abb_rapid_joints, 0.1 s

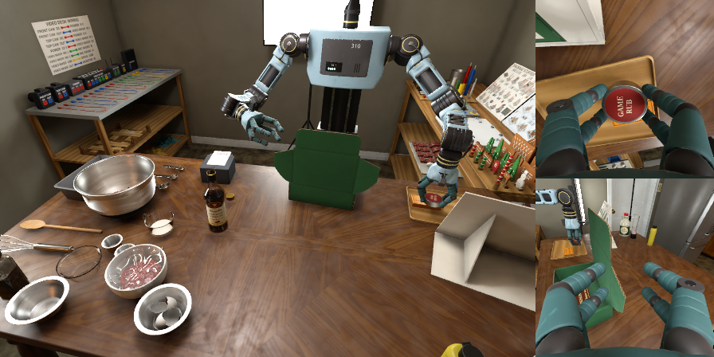R joints 15 32 -2 95 97 -65 22, 560 -186 1144, 46 85 -25, 89 -45 10, 46, tips 19 -31 131, 19 31 131, -19 31 131, -19 -31 131. L joints 36 41 -30 75 49 -94 86, 525 370 968, 1 1 -100, -25 -97 -1, 41, tips 19 28 131, 19 -29 131, -19 -29 131, -19 29 131. Torso joints 857. Base. Camera 1423 59 1581, -79 -24 -56, -29 96 -1
T_ROB_R: MoveAbsJ [15.2,32.1,-1.9,94.6,97.4,-65.0,21.9], vmax, fine, tool0;
T_ROB_R: g_MoveTo 45.9;
T_ROB_R: Set_thumb [18.7,-31.1,130.7];
T_ROB_R: Set_index [18.6,31.1,131.2];
T_ROB_R: Set_middle [-18.6,31.0,130.7];
T_ROB_R: Set_ring [-18.6,-30.8,131.1];
T_ROB_L: MoveAbsJ [36.1,41.2,-30.2,74.8,48.7,-93.6,86.5], vmax, fine, tool0;
T_ROB_L: g_MoveTo 40.9;
T_ROB_L: Set_thumb [19.2,28.2,130.6];
T_ROB_L: Set_index [18.6,-28.9,130.8];
T_ROB_L: Set_middle [-18.6,-28.8,130.8];
T_ROB_L: Set_ring [-18.6,29.0,130.6];
Set_torso [857.2];
Set_base [0.0,0.0,0.0];

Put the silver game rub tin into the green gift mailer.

T_ROB_R: g_MoveTo 45.5;
T_ROB_R: Set_thumb [18.7,-31.2,130.7];
T_ROB_R: Set_middle [-18.6,30.7,130.4];
T_ROB_R: Set_ring [-18.6,-30.9,131.2];
T_ROB_L: MoveAbsJ [36.5,42.9,-33.8,83.1,52.2,-96.8,68.9], vmax, fine, tool0;
T_ROB_L: g_MoveTo 26.2;
T_ROB_L: Set_thumb [18.1,18.2,129.1];
T_ROB_L: Set_index [18.6,-14.3,127.0];
T_ROB_L: Set_middle [-18.6,-13.2,127.3];
T_ROB_L: Set_ring [-18.6,13.9,127.2];
Set_base [-0.1,0.0,0.0];
